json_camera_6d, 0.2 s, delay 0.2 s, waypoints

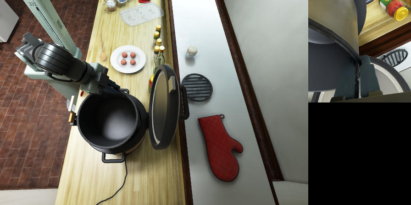R -152 -52 544, 46 26 85, 19 -96 20, 10. Camera 680, 8 -39 -92
{"arm": {"position": [-0.152, -0.052, 0.544], "rotation": [-0.869, -0.073, 0.489, 0.191, -0.962, 0.196], "gripper": 0.010}}

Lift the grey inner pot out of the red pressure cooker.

{"arm": {"position": [-0.157, -0.033, 0.520], "rotation": [-0.861, -0.108, 0.498, 0.193, -0.974, 0.122], "gripper": 0.000}}
